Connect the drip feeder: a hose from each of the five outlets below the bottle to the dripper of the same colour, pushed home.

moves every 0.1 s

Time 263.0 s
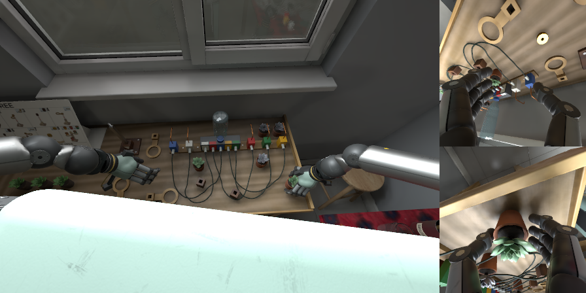C561 R579690309475597505480500402054t500463645i523535647m500535647r477534647e635570263 L426655312533590527426507566071t500545645i523457647m500456646r477457647e354543256

Rt500505500i500494500m500495500r500494500
Rt500505500i500494500m500495500r500494500
Rt500502500i500494500m500495500r500494500
Rt500500499i500494500m500500499r500494500
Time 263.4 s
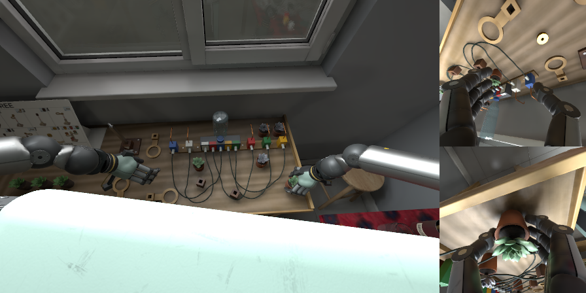C561 R579690309475597505480500402047t500466645i523529647m500531647r477528647e635570263 L426655312533590527426507566071t500545645i523457647m500456646r477457647e354543256

Rt500499500i500494500r500494500
Ri500494500r500494500
Ri500499499r500494499
Rm500501501r500494500
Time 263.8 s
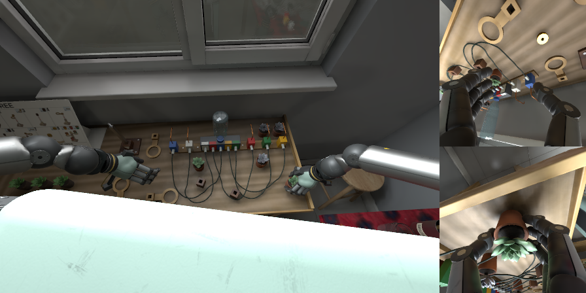C561 R579690309475597505480500402049t500464645i523525647m500531646r477521647e635570263 L426654312533590528426507566071t500545645i523457647m500456646r477457647e354543256

Rr500494500
Rr500495500
Rr500494500
Rr500494500
